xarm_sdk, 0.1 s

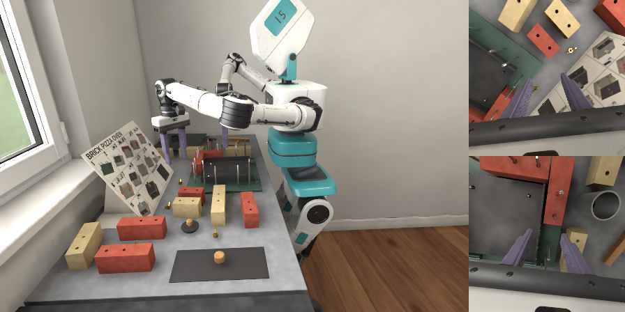R 344 -81 113, 1 0 -100, -1 -100 0, 59. L 527 220 165, 0 -1 -100, 70 71 -1, 59. Base. Camera 321 1106 521, -1 -93 -37, -100 3 -3
right.set_servo_cartesian([344.4, -81.2, 113.0, -180.0, -0.6, -0.8])
right.set_gripper_position(391)
left.set_servo_cartesian([527.1, 219.7, 165.0, -179.7, 0.2, 135.3])
left.set_gripper_position(391)
base.move(0.0, 0.0, 0.0)

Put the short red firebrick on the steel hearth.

right.set_servo_cartesian([339.6, -80.7, 109.5, -179.9, -0.3, -0.8])
left.set_servo_cartesian([505.9, 248.1, 145.5, -180.2, 0.4, 153.6])
base.move(-0.1, 0.0, 0.0)
